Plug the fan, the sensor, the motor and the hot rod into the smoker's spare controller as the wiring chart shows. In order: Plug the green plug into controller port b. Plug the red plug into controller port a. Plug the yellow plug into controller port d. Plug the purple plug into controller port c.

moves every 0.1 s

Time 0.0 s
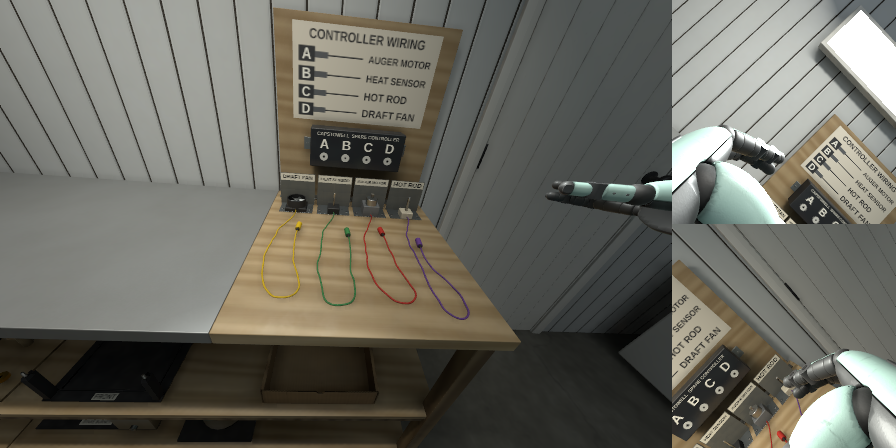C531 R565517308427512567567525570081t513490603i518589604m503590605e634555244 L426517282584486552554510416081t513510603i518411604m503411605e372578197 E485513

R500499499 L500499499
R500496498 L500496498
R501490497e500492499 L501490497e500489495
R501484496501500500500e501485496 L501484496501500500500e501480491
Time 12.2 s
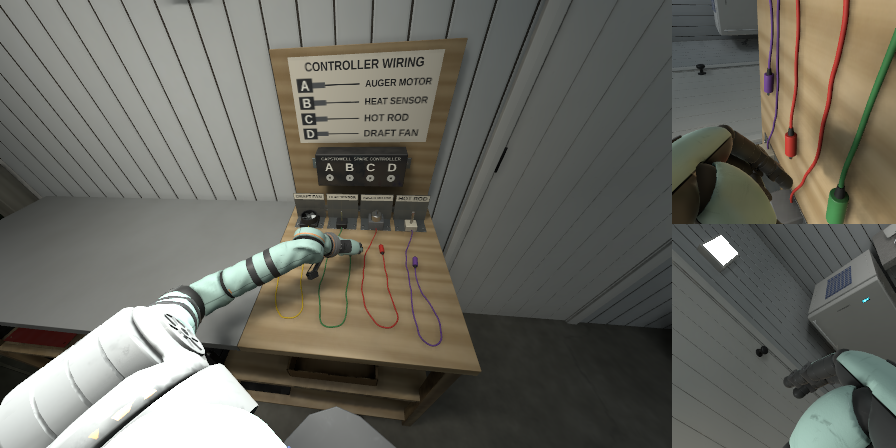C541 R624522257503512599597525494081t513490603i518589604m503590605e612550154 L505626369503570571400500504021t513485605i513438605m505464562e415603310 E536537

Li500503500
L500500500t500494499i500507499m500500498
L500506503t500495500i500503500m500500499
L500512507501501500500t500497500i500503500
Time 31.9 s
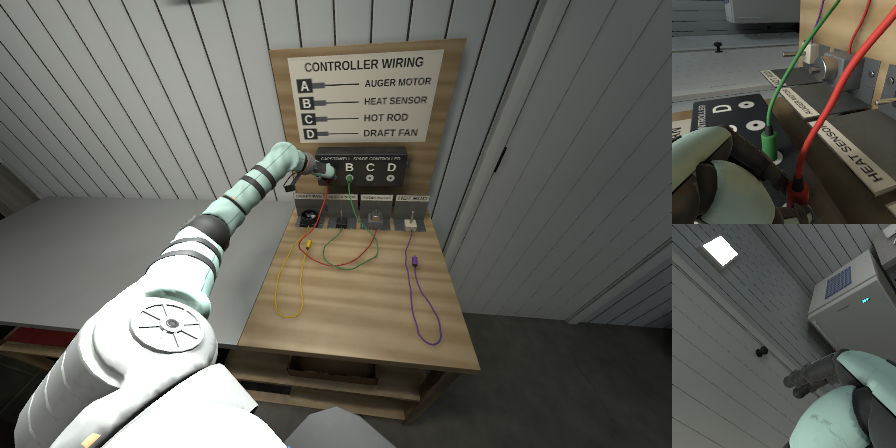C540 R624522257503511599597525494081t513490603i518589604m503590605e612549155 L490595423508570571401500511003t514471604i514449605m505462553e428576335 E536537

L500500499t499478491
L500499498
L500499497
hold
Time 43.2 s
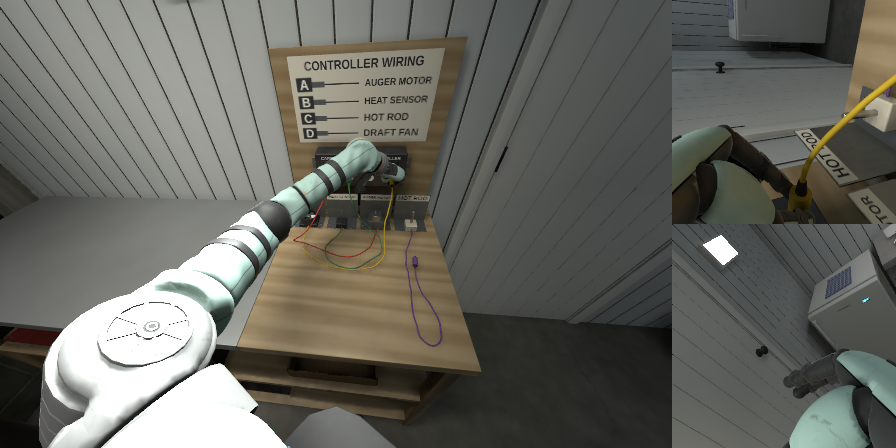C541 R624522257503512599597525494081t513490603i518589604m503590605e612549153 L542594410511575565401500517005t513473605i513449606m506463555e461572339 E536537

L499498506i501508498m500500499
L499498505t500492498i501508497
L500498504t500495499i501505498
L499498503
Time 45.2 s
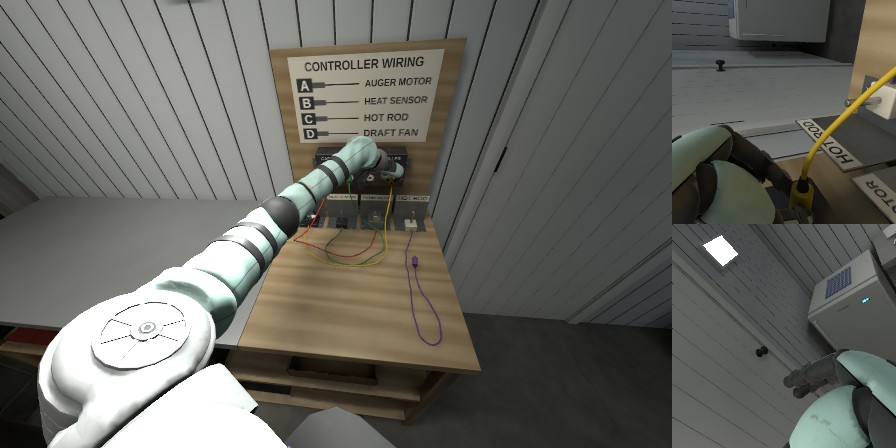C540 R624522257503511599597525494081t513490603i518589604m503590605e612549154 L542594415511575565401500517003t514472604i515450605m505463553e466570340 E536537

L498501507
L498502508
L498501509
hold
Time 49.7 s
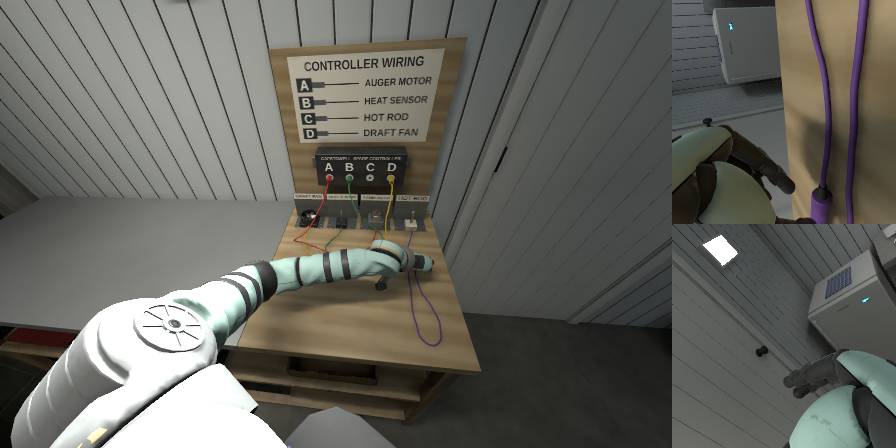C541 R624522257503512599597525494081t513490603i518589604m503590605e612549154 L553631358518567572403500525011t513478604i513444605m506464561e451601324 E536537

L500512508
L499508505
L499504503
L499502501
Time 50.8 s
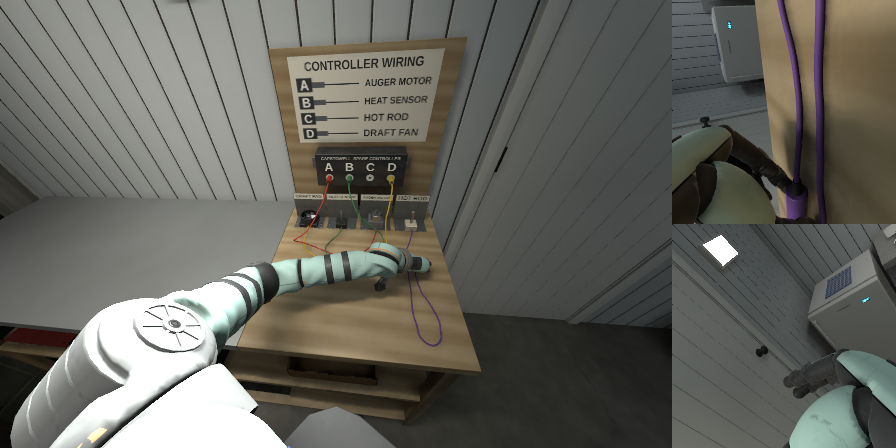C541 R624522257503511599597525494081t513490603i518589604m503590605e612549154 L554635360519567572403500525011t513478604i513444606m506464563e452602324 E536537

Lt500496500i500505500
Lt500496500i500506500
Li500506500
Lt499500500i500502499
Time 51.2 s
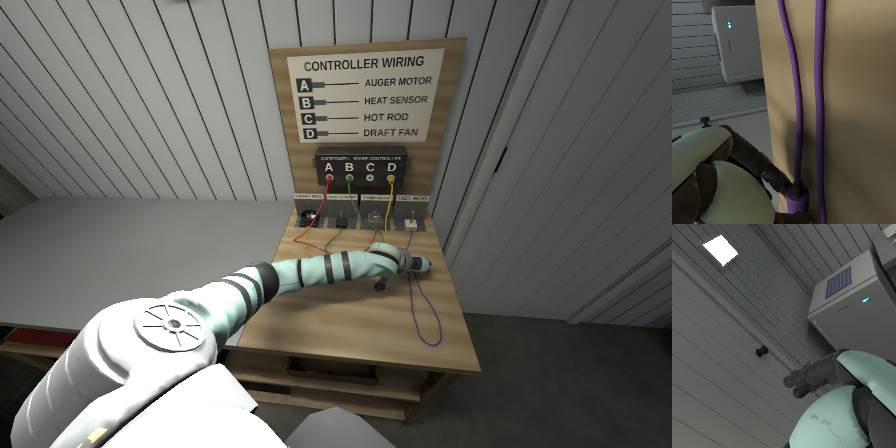C541 R624522257503511599597525494081t513490603i518589604m503590605e612549154 L554635360519567572403500525006t513475605i513449606m506464563e452602324 E536537

Lt500496499i501505498m500500499
Lt501491497i502509496m500500497
Lt501488496i502510496
L499496500t501489497m500500497
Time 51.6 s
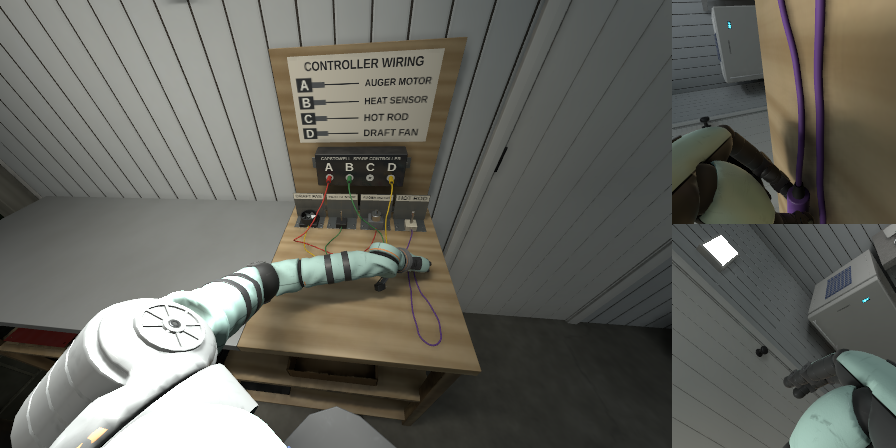C541 R624522257503512599597525494081t513490603i518589604m503590605e612549154 L554635360519567572403500525005t513474604i514451605m506464560e452602324 E536537

L499486499i501510497m500500497
L499474499
L499462500m500500497
L499453500500498500500
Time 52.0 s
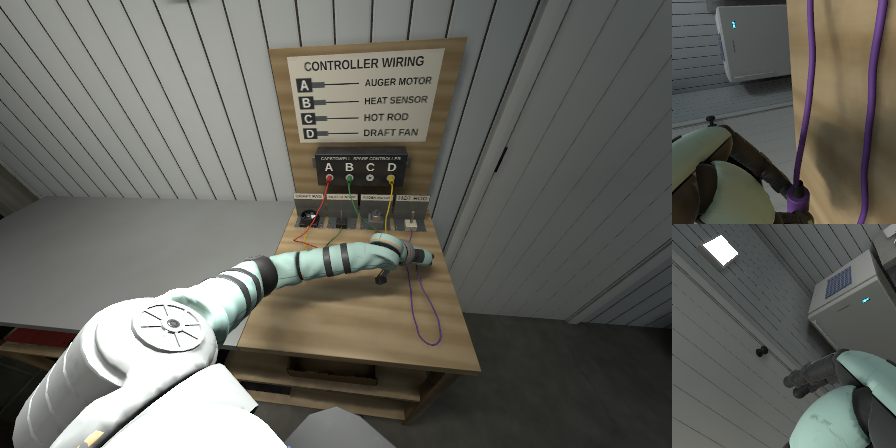C541 R624522257503511599597525494081t513490603i518589604m503590605e612549154 L554625360519567572403500525004t513474604i513450605m506463557e451598327 E536537

L498448501499497500500
L495446505500497501500m500500497
L489448511500497500500
L482454517500497500500
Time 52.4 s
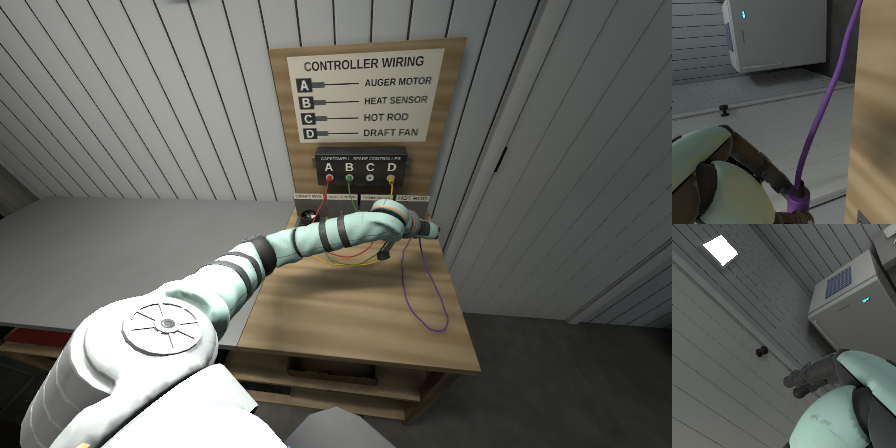C541 R624522257503511599597525494081t513490603i518589604m503590605e612549154 L551603363515567572402500521005t513474604i513451605m506463554e451589333 E536537

L473465525500497500500
L466476532499497500500m500499499
L463488536499497500500
L463498538500497500500
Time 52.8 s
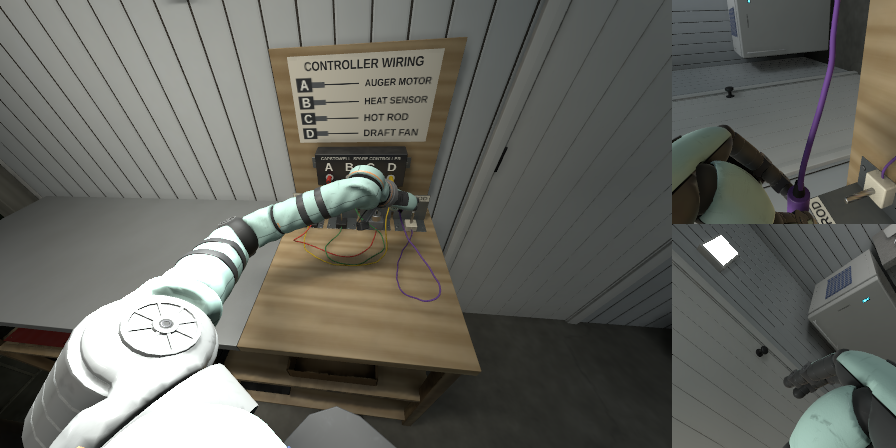C541 R624522257503511599597525494081t513490603i518589604m503590605e612550154 L538592376512568572401500516005t513474604i513450605m506463553e441579336 E536537

L464502540500497500500
L468502542500497500500
L476503543501497500500e496496500
L484502542e506498502
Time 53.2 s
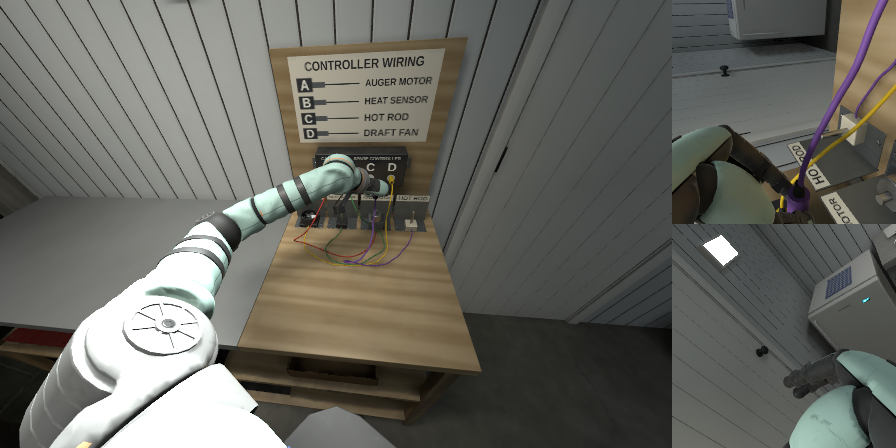C541 R624522257503511599597525494081t513490603i518589604m503590605e612550154 L525594395509568573401500512005t513474604i513450605m506462553e435576336 E536537

L493501535e512498504
L498501525
L500500512
hold
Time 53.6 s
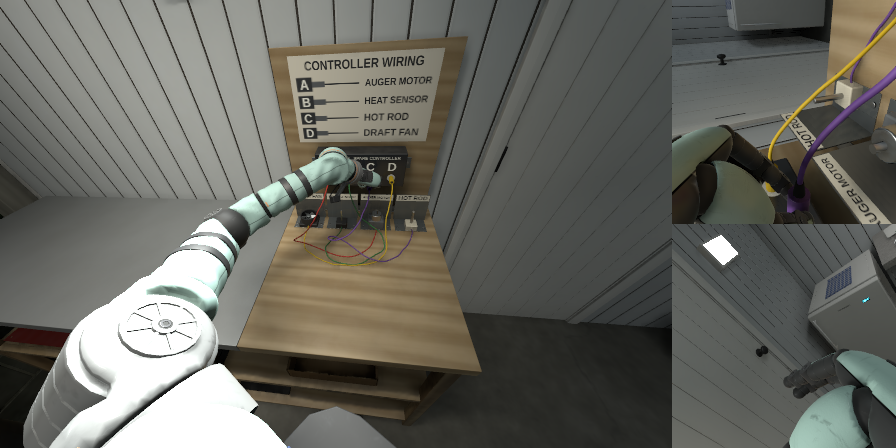C541 R624522257503512599597525494081t513490603i518589604m503590605e612549153 L523595407509568573401500512005t513474604i513451605m506462553e438575337 E536537

hold
hold
hold
hold
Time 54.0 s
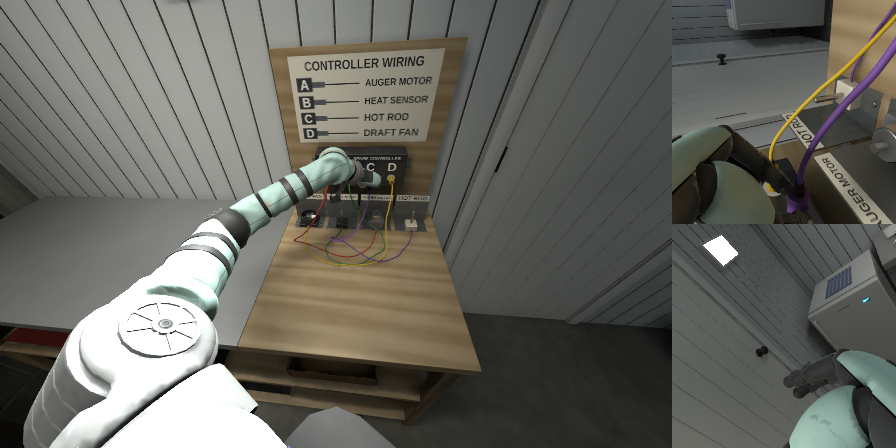C541 R624522257503511599597525494081t513490603i518589604m503590605e612549154 L523595407509568573401500512005t513474604i513451605m506462553e439575337 E536537

hold
hold
hold
L501498506498500500500
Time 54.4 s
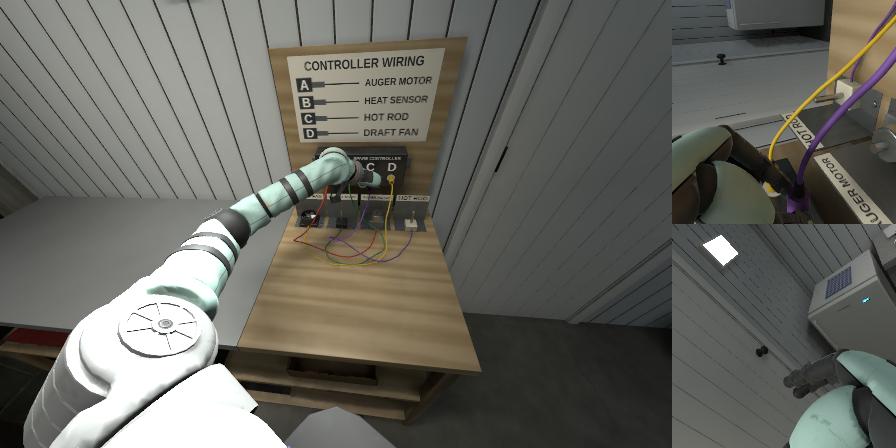C541 R624522257503512599597525494081t513490603i518589604m503590605e612549154 L523595407509568573401500512005t513474604i513451605m506462553e438575337 E536537

L503499513497500501500
L504499515498499501500
L502499513
L500498510
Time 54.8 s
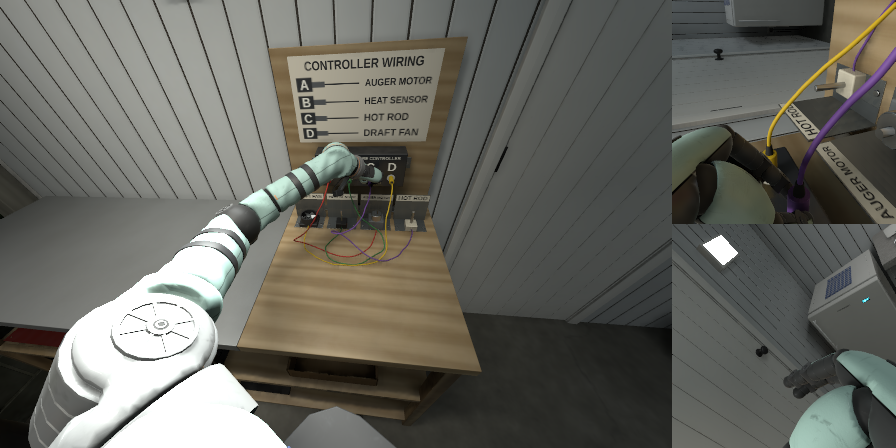C541 R624522257503512599597525494081t513490603i518589604m503590605e612549153 L525595413507570571401499511005t513474604i513450605m506462553e445573339 E536537

L500497506
L499498504
L499499504
hold
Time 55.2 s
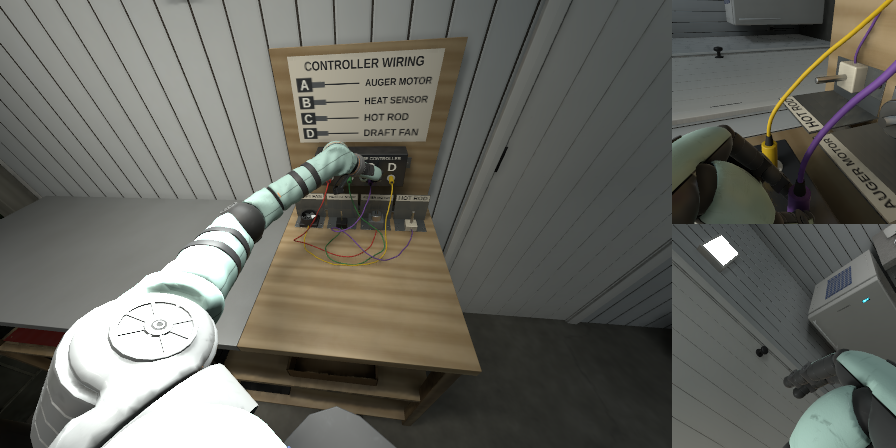C541 R624522257503511599597525494081t513490603i518589604m503590605e612550154 L525595416507570571401500511005t514474604i513451605m506462553e447573339 E536537

hold
hold
hold
hold
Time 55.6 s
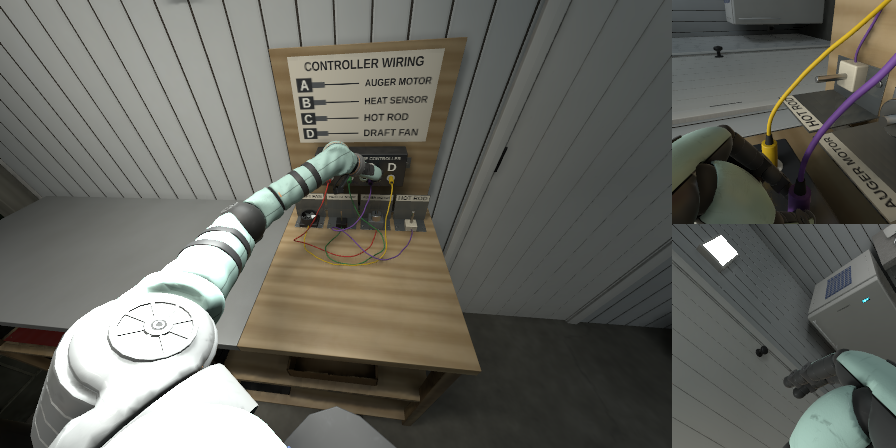C541 R624522257503511599597525494081t513490603i518589604m503590605e612549154 L525595416507570571401500511005t514474604i513451605m506462553e447573339 E536537

L499498503t500487496i502512496
L499499504t501479492i504519492
L498499505t501477490i504521490
L498499506t501476490i505522489
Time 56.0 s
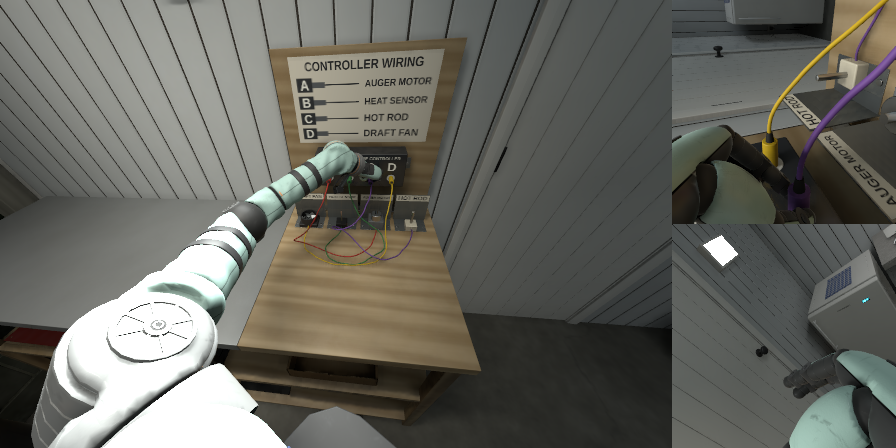C540 R624522257503511599597525494081t513490603i518589604m503590605e612549154 L525595417507570571401500511004t515473604i513451605m506462553e448573340 E536537

L497500507t500477491
L497501508t499478491i504523489
L496501509
L496501509
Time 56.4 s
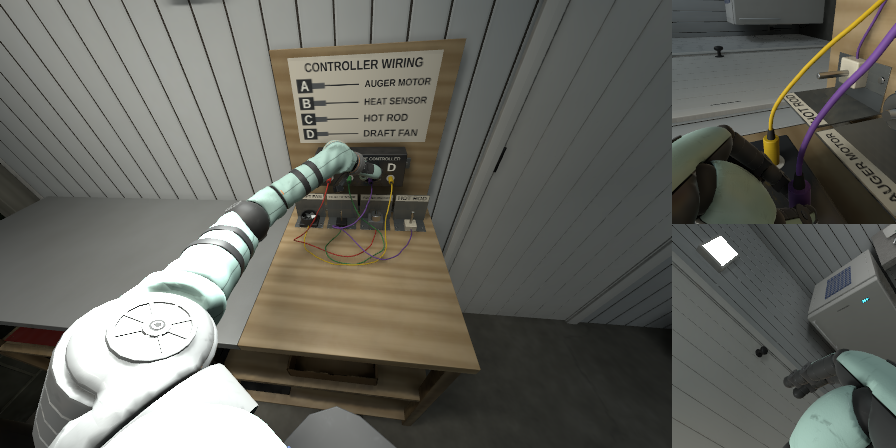C540 R624522257503511599597525494081t513490603i518589604m503590605e612549155 L525594418508570571401500511003t517472604i514451605m506462553e449572341 E536537

L496501509
hold
hold
hold
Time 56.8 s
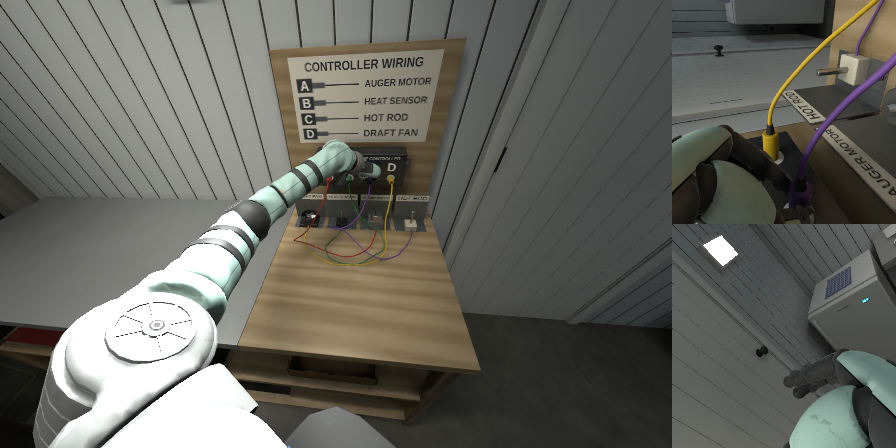C540 R624522257503511599597525494081t513490603i518589604m503590605e612549155 L525594419508570571401500511003t516472604i515450605m506462553e450572341 E536537

hold
L499500502
L499500498
L500499497
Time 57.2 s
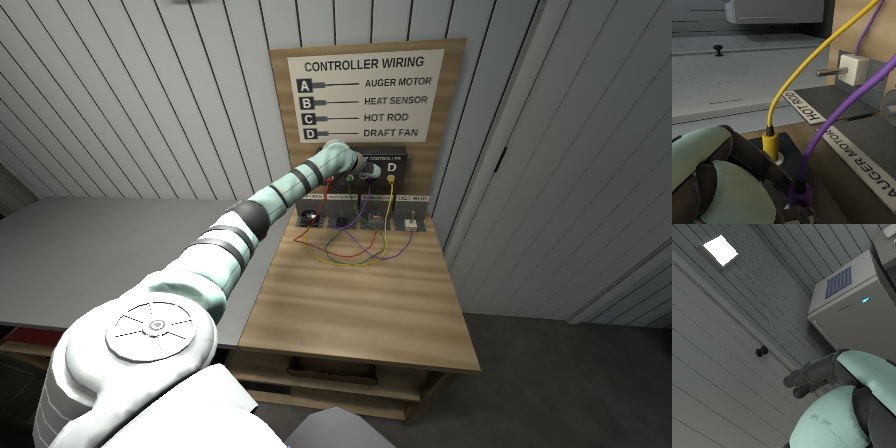C540 R624522257503511599597525494081t513490603i518589604m503590605e612549154 L525595418508570571401500511004t515473604i515451605m506462553e449572340 E536537

L500498496
hold
hold
hold
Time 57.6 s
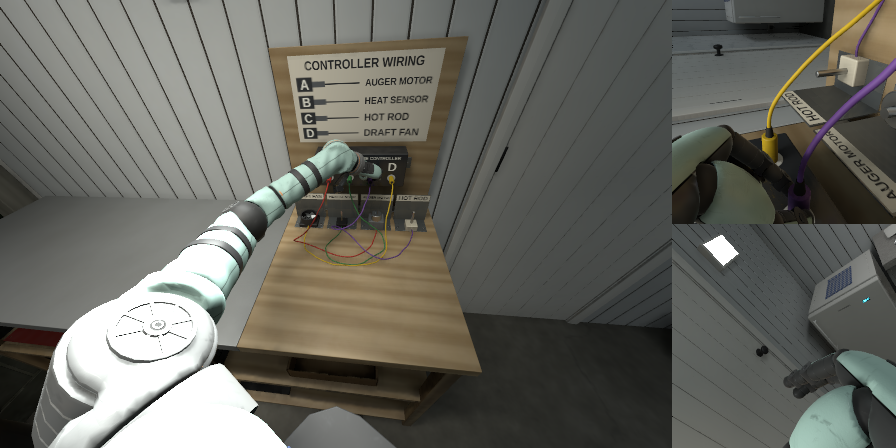C541 R624522257503512599597525494081t513490603i518589604m503590605e612549153 L525595417507570571401500511004t513473604i515451605m506462553e448572339 E536537

hold
L501498498t501482494i502518493
Lt500494498i500506498
Lt500501500i499499500
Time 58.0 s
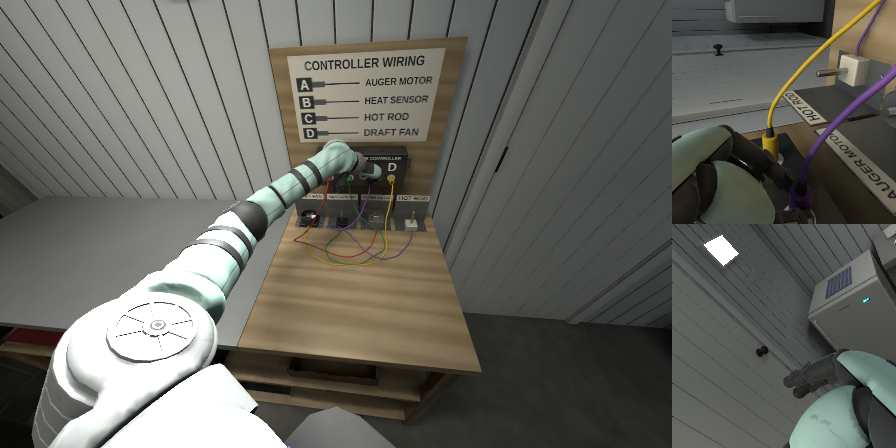C541 R624522257503512599597525494081t513490603i518589604m503590605e612550153 L525594417507570571401500510004t513474604i517451606m506462553e449572339 E536537

L500496496i498498500
L499490489t500501500i499498500
L498485480t501499500i500500499
L496479471t500502500i499497500
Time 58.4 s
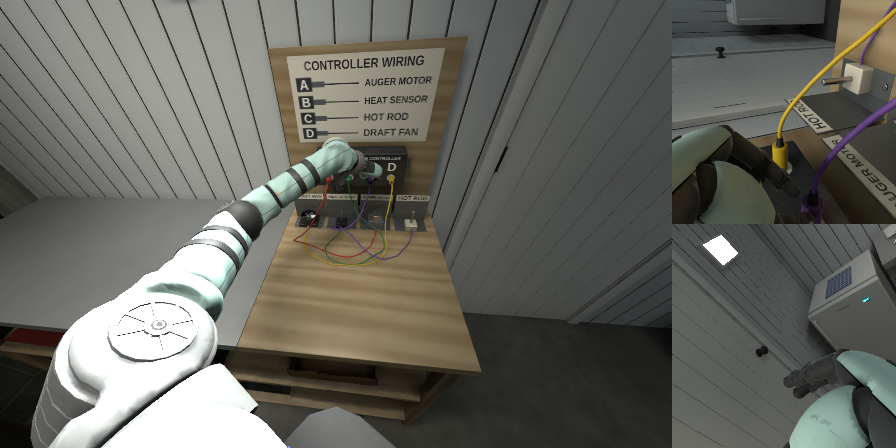C541 R624522257503512599597525494081t513490603i518589604m503590605e612549153 L525591413507570571401500511007t513475604i515449605m506462553e444572339 E536537

L494475464t500508500i499491500m500501504
L491472462t500514500i499485500m500501506
L489469464t500517500i499482500m500501506
L486465468t500516500i499483500m499500505
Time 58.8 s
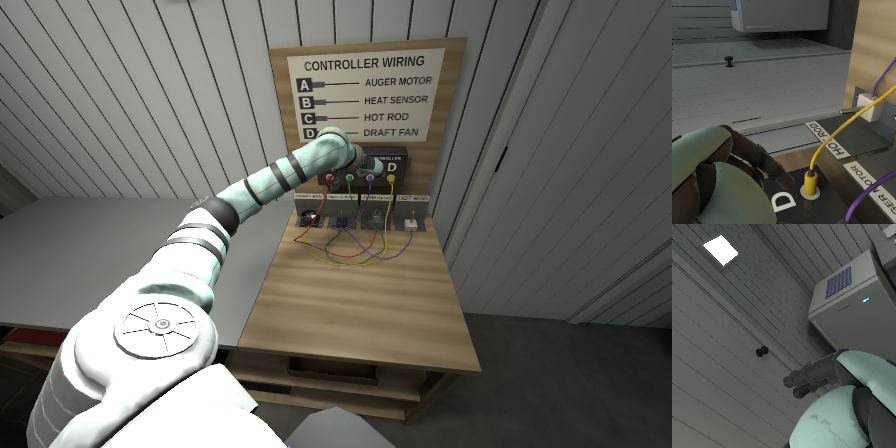C541 R624522257503511599597525494081t513490603i518589604m503590605e612550154 L522580397507570571401500510024t513486604i514436605m506464558e433567338 E536537

L483461473m499500504
L481459476
L481459477
L482460478
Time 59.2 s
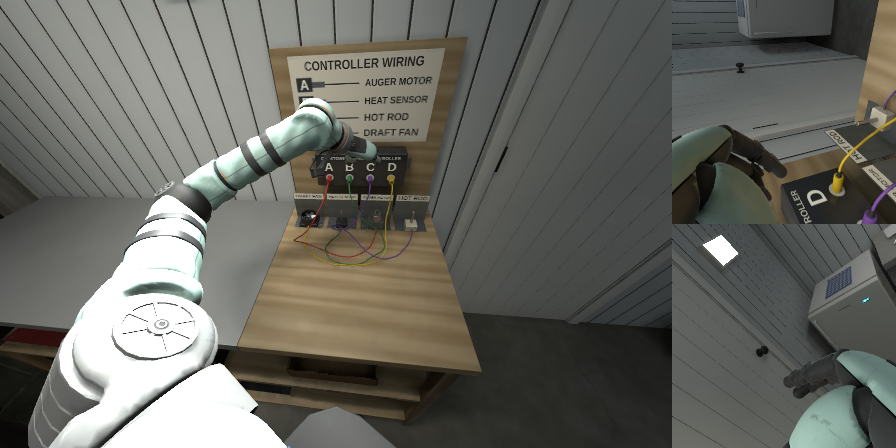C541 R624522257503511599597525494081t513490603i518589604m503590605e612549154 L514563386507570571401500511040t513497604i513425605m505464562e424556336 E536537

L483463480
L486470484
L490478488
L494487493
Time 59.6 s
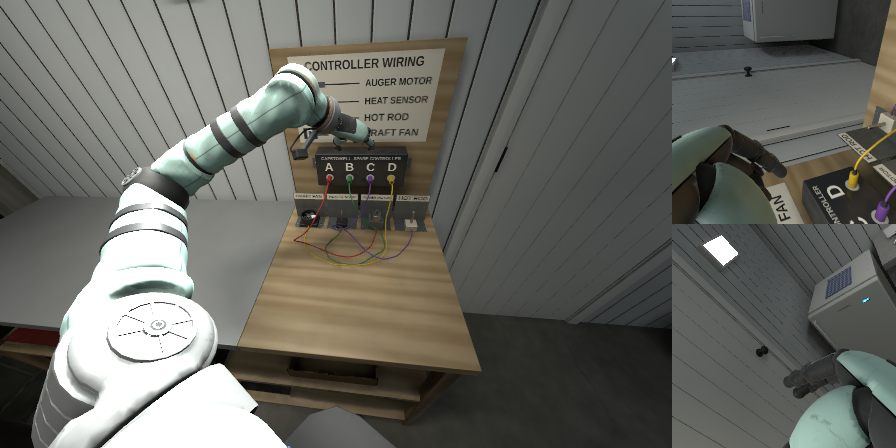C541 R624522257503511599597525494081t513490603i518589604m503590605e612549154 L509550379507570571401500511041t513497604i513425605m505464562e419548334 E536537

hold
hold
hold
hold
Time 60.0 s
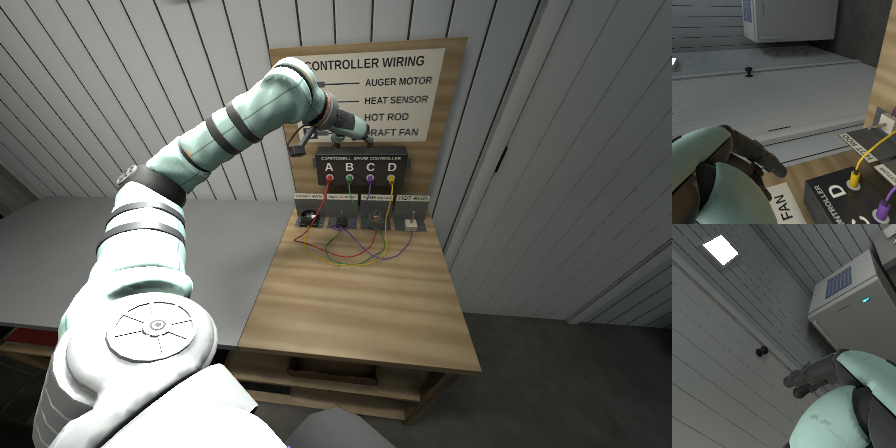C541 R624522257503512599597525494081t513490603i518589604m503590605e612549154 L508549379507570571401500511041t513497604i513425605m505464562e418547334 E536537

hold
hold
hold
hold
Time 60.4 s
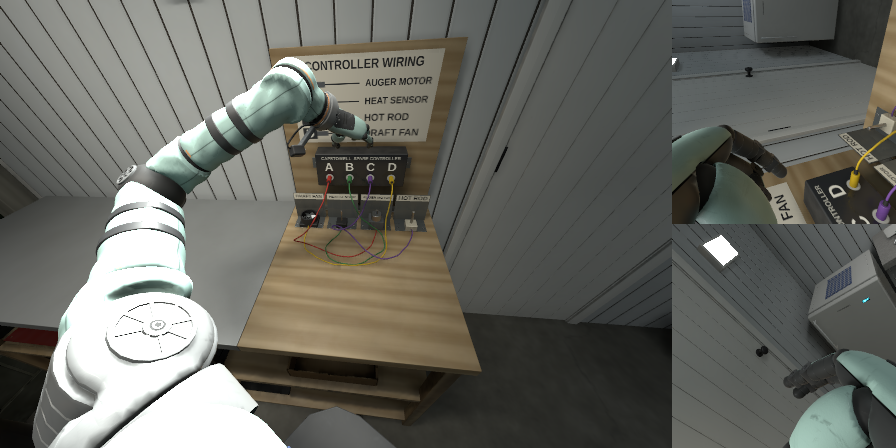C541 R624522257503512599597525494081t513490603i518589604m503590605e612549154 L508549379507570571401500511041t513497604i513425605m505464562e418547334 E536537

hold
hold
hold
hold
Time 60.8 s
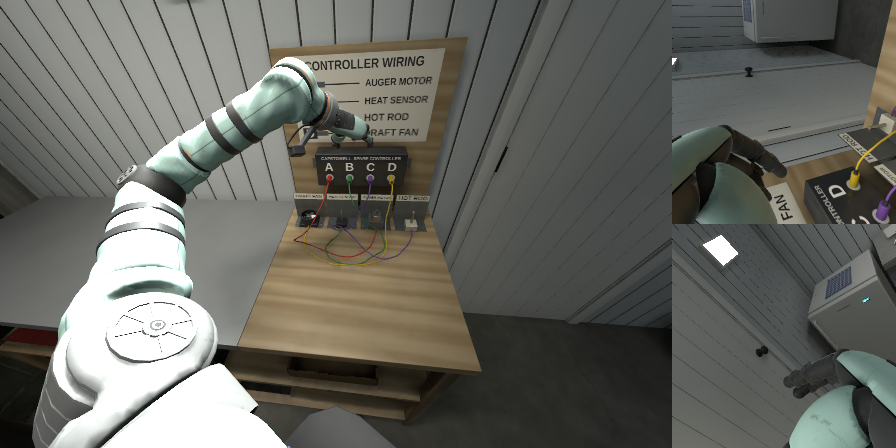C541 R624522257503512599597525494081t513490603i518589604m503590605e612549154 L508549379507570571401500511041t513497604i513425605m505464562e418547334 E536537

done
